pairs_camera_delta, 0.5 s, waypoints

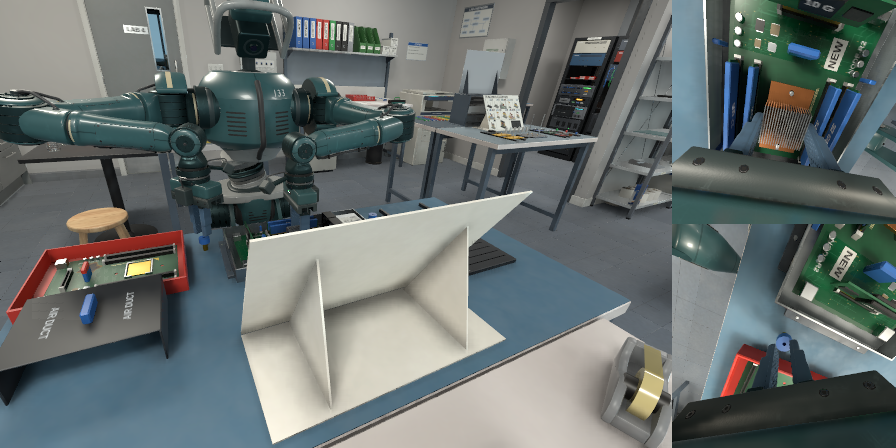R -317 12 756, -5 90 44, 90 23 -37, 17. L -91 17 800, -4 89 45, -43 -42 80, 56. Base. Camera 419, 5 -89 -44

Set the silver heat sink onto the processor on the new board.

R: position x=+0 y=+0 z=+0 rotation rx=+0.1 ry=+0.8 rz=+0.5 grip=+16 | L: position x=+0 y=+1 z=+1 rotation rx=-0.3 ry=-0.3 rz=+0.8 grip=-8 | base forward=+0 left=+0 turn_left=+0.0
